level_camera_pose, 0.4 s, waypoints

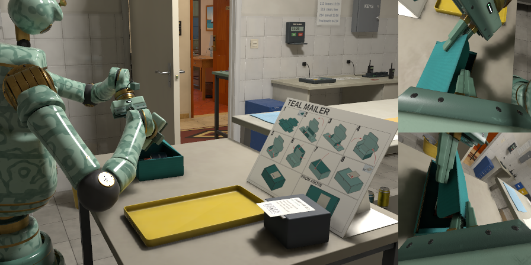R -139 347 1299, 14 44 89, 62 -73 27, 7. L -211 337 1333, 34 81 -47, -88 11 -46, 0. Base. Camera 478, 0 25 97, 100 0 0
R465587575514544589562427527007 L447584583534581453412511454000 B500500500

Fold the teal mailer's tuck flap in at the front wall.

R463590574520535591551417521000 L446590583533581453411511456000
